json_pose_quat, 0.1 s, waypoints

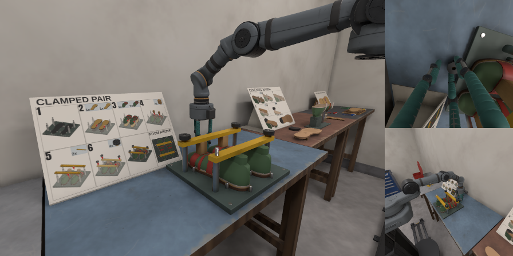R 709 64 20, 0 -1 -100, -54 -84 1, 41. Base. Camera 147 557 311, 76 -60 -26, -62 -79 0
{"arm": {"position": [0.709, 0.064, 0.020], "rotation": [0.005, 0.960, -0.279, 0.000], "gripper": 0.041}, "base": [0.000, 0.000, 0.000]}

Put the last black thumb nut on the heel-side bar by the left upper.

{"arm": {"position": [0.708, 0.065, 0.048], "rotation": [-0.001, 0.959, -0.282, 0.002], "gripper": 0.033}}
